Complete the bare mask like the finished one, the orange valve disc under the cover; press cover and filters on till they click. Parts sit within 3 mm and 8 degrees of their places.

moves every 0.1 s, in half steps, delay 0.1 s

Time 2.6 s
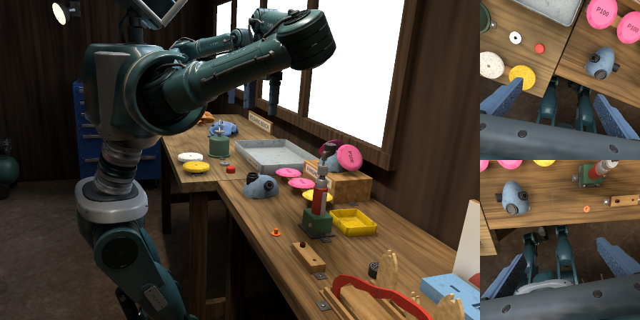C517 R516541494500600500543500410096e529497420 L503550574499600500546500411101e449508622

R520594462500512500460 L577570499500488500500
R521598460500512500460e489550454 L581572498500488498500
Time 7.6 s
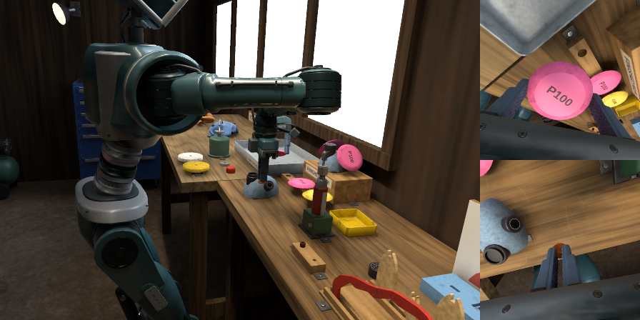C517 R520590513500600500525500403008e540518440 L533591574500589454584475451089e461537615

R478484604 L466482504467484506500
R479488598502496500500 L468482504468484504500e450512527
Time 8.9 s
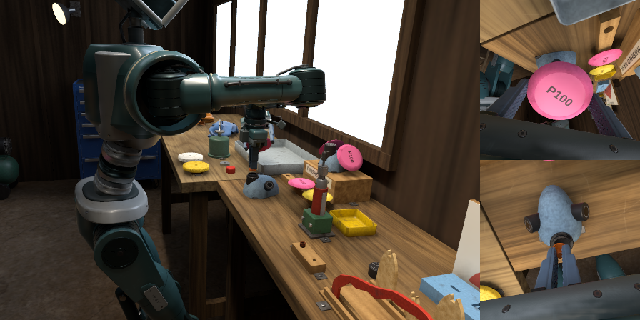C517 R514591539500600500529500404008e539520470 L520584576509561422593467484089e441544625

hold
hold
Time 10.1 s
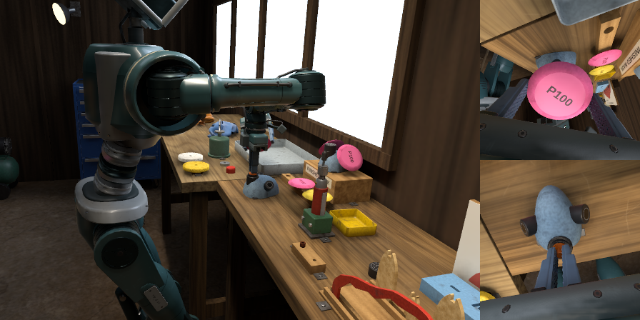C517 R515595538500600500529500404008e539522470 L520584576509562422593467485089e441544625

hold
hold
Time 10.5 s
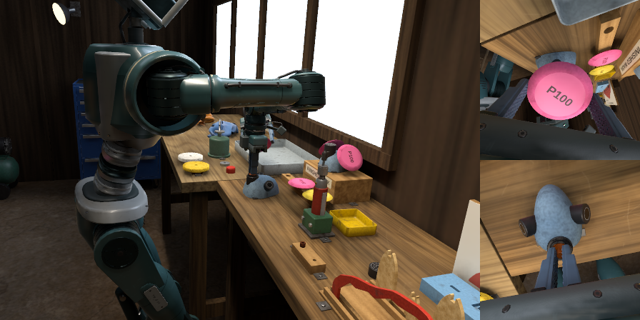C517 R514595538500600500528500404012e539522470 L520584576509562422593467485089e441544625

hold
hold
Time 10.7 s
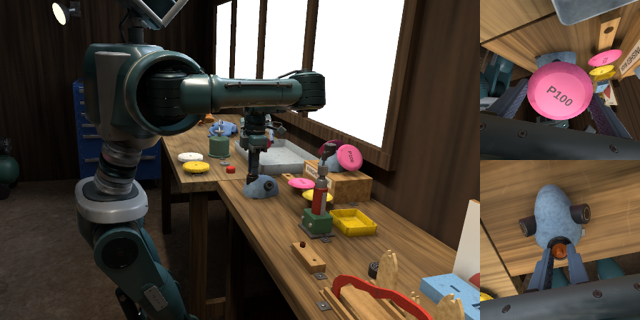C517 R514595538500600500528500404025e539522470 L520584576509562422593467485089e441544625

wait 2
R500492500
R502476500
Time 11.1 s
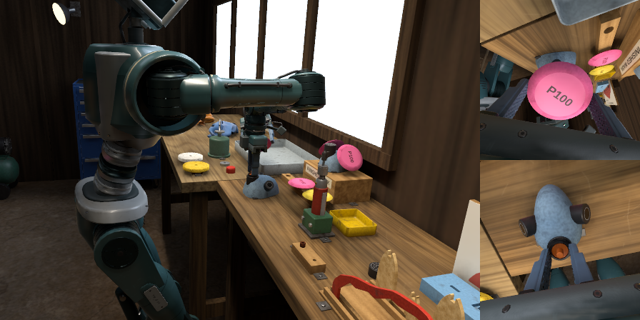C517 R514595538500600500528500404027e539522470 L520584576509562422593467485089e441544625

R500462485500504500530
R497456456500512500500
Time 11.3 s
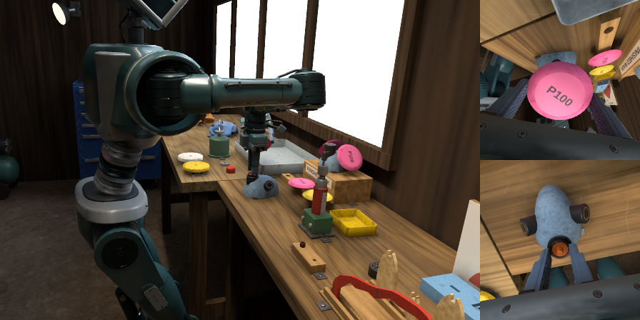C517 R515593538500600500529500404027e539521470 L520584576509562422593467485089e441544625

R496464425500522500500
R498480402500530500500
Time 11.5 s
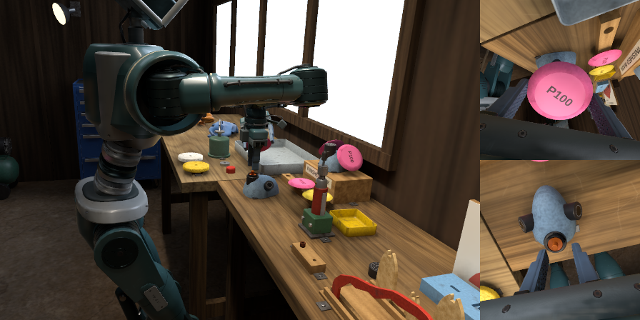C517 R514589534500600500525500403040e540518466 L520584576509561422593467485089e441544625

R501496391500536500500e502484395
R503506389500536500500e495490391
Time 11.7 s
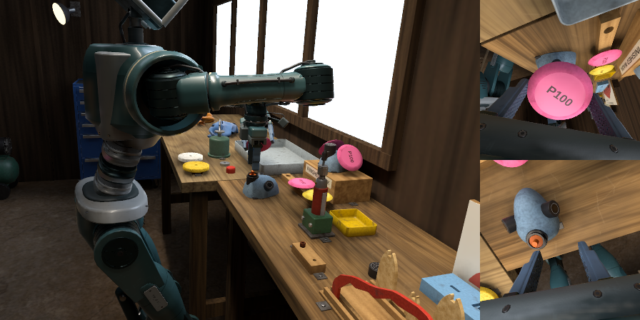C517 R514586522500600500512500401057e541516450 L520584576509562422593467485089e441545625

R507510390498536500500e489502390
R513510392498536501500
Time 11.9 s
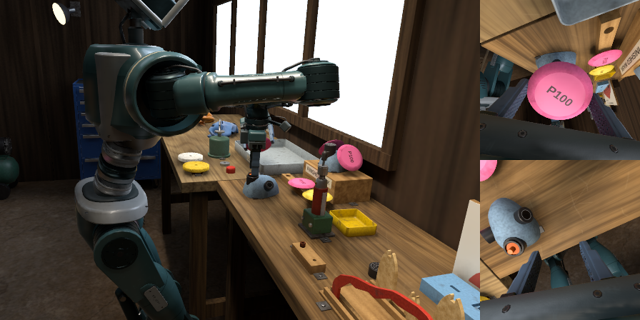C517 R514587513500600501502501400057e540515444 L520584576509562422593467485089e441545625

R519510393498536501500
R525510395500538500500
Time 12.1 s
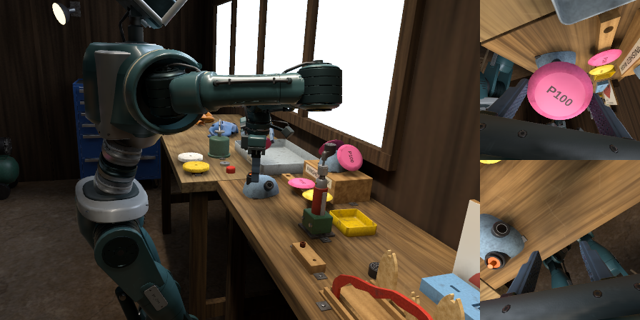C517 R516588499500600500485500401057e536517426 L520584576510562422593467485089e441544625

R530510398500538500500
R537510404498536500500
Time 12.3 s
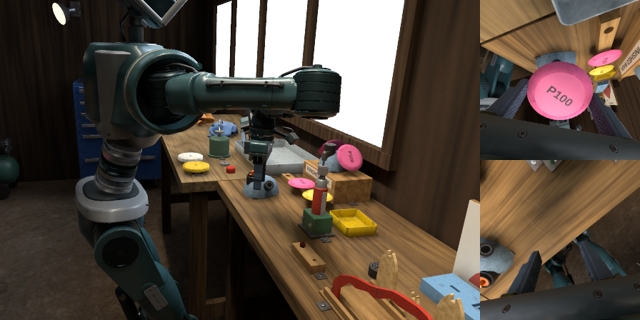C517 R518589488500600501472501404057e530519413 L520584576509562422593467485089e441544625

R542510407498536500500
R548510409498538500500
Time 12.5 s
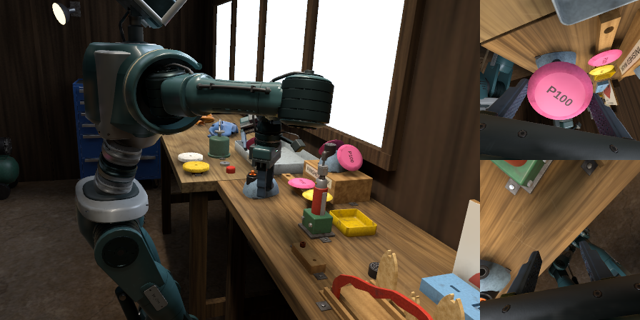C517 R522590478500600500460500409057e523521402 L520584576509562422593467485089e441544625

R553510412498538500500
R560510416498538500500
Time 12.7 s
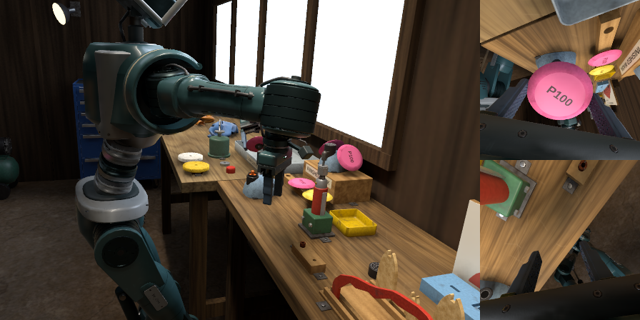C517 R527591469500600500447500415057e515522394 L520584576509562422593467485089e441544625

R566510420500536500500
R571510423500536500500
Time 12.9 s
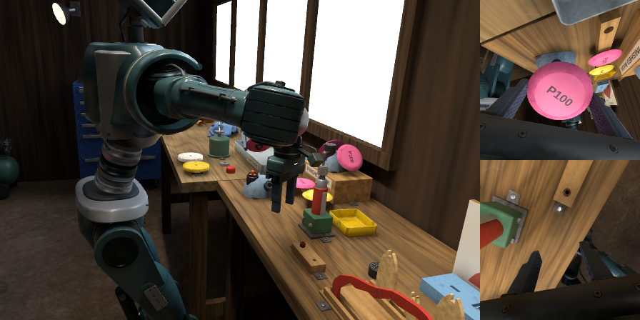C517 R532592462500600500439500421057e512523392 L520584576509562422593467485089e441544625

R576510427498538500500
R582510430498538500500
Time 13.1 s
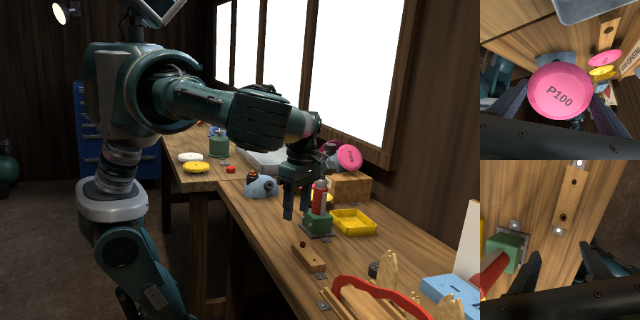C517 R539593454500600501429500429057e507524388 L520584576510562422593467485089e441544625

R587510435499536498500
R589510440499536498500
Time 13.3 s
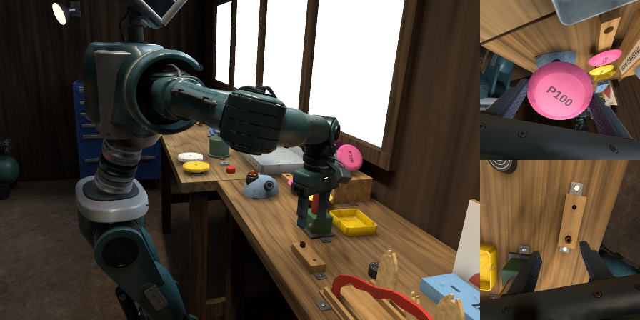C517 R547594447499600500420500440057e505524387 L520584576510562422593467485089e441544625

R595512444498536500500
R597514450500534500500
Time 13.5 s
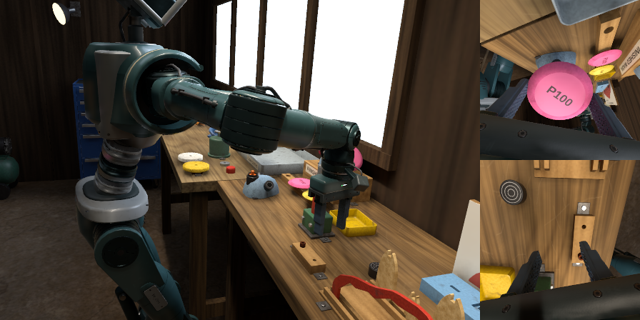C517 R557595440500600500413500451057e506524388 L520584576510562422593467485089e441544625

R594516456500532498500
R584524461499528498500e541494533 Le500500502
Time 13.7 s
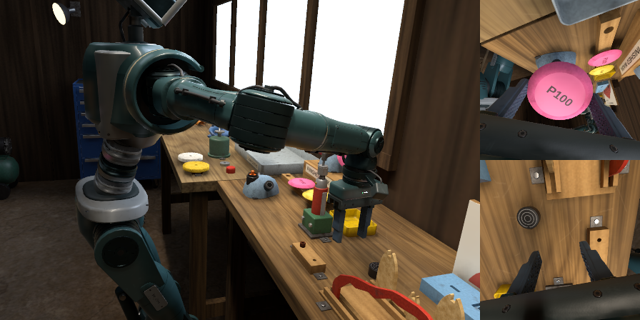C517 R567596435499600500407499462057e510524390 L520584576510562422593467485089e441544625

R561532472499520498500
R530534487
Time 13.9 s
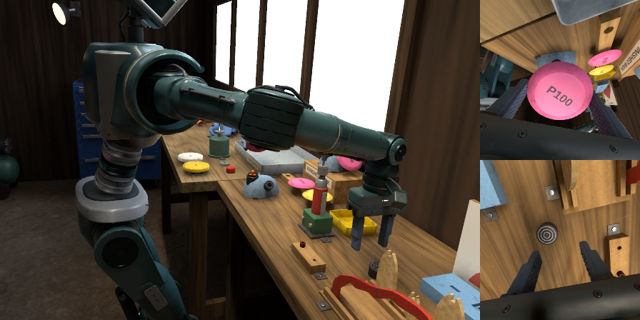C517 R575599431499600500404499473057e514524393 L520584576510562422593467485089e441544625

R505530495500502500500
hold
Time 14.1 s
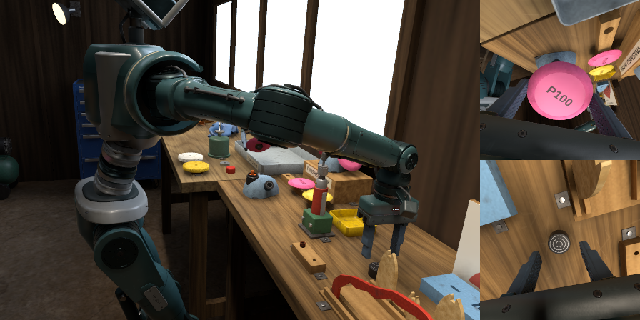C517 R579603429500600500403500477057e517524396 L520584576509562422593467485089e441544625

R500504502
hold
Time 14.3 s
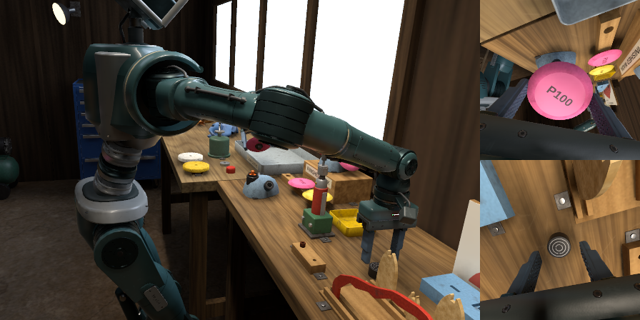C517 R579604429500600500403500477057e517524396 L520584576510562422593467485089e441544625

hold
hold
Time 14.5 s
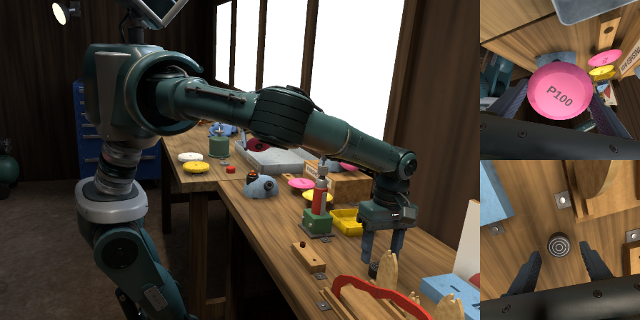C517 R579605429500600500403500476057e517524396 L520584576509562422593467485089e441544625

R500508500
R502518500
R502528500
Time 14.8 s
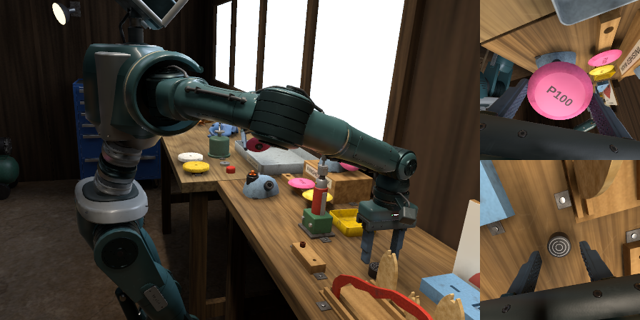C517 R579606429500600500403500476057e517525397 L520584576509562422593467485089e441544625

R502532500
R500528500
